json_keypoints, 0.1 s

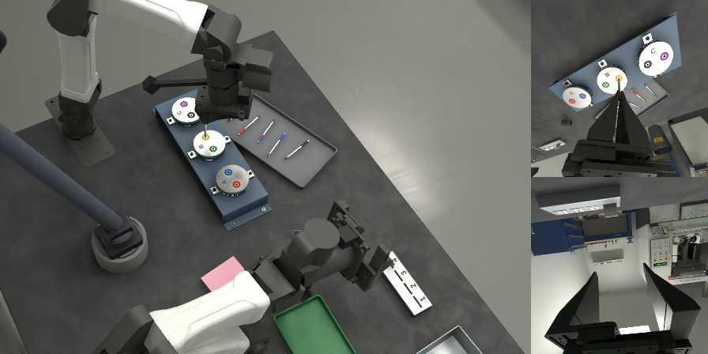R 348 -295 129, 97 0 -25, -2 100 -7, 75. L 248 105 120, 7 1 -100, 67 74 6, 4. Camera -199 -674 1306, 33 43 -84, 83 -55 5
{"right": {"points": [232.0, -294.9, 159.1, 349.1, -342.4, 132.5, 347.3, -247.7, 125.6]}, "left": {"points": [238.9, 103.6, 239.4, 255.9, 114.0, 120.5, 239.9, 96.5, 119.0]}}

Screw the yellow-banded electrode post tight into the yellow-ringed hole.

{"right": {"points": [232.0, -294.9, 159.1, 349.1, -342.3, 132.5, 347.3, -247.6, 125.6]}, "left": {"points": [239.9, 103.6, 239.4, 257.5, 109.4, 120.4, 239.2, 101.4, 119.0]}}
